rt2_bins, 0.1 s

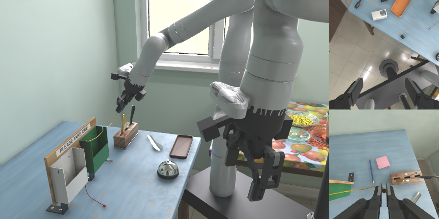R 257 -702 227, 24 -48 -84, -89 -45 0, 9. L 454 13 374, 4 -11 -99, -44 -89 8, 85. Camera 836 261 686, -59 -71 -39, -76 64 -1

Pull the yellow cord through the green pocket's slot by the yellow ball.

0 130 130 118 128 128 130 241 128 128 128 128 128 128 0
